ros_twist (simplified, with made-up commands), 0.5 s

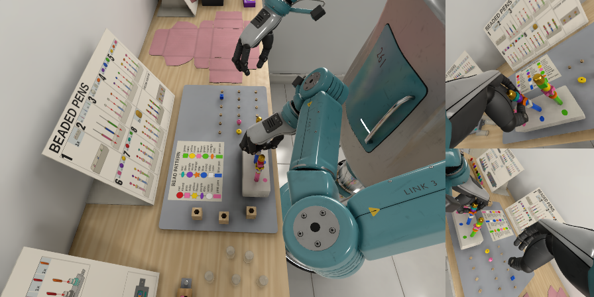R 379 -144 232, 0 0 -100, 87 50 0, 27, tips 15 26 124, 23 68 126, 6 68 125. L 360 49 121, 0 0 -100, -95 -30 0, 5, tips 15 -33 107, 18 -60 109, 6 -45 63. Base. Camera 438 398 660, 2 -55 -84, -100 -3 -1

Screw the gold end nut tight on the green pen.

right_twist: {linear: {x: 0.000, y: 0.000, z: 0.000}, angular: {x: 0.00, y: 0.00, z: 0.00}}
right_gripper: {position: 0.028}
right_thumb: {thumb_x: 0.000, thumb_y: 0.000, thumb_z: 0.000}
right_index: {index_x: 0.000, index_y: 0.000, index_z: 0.000}
right_middle: {middle_x: 0.000, middle_y: 0.000, middle_z: 0.000}
left_twist: {linear: {x: 0.000, y: 0.000, z: 0.000}, angular: {x: 0.00, y: 0.00, z: 0.00}}
left_gripper: {position: 0.022}
left_thumb: {thumb_x: 0.001, thumb_y: 0.021, thumb_z: 0.001}
left_index: {index_x: -0.003, index_y: -0.024, index_z: -0.002}
left_middle: {middle_x: 0.000, middle_y: 0.000, middle_z: 0.012}
cmd_vel: {linear: {x: 0.000, y: 0.000}, angular: {z: 0.000}}
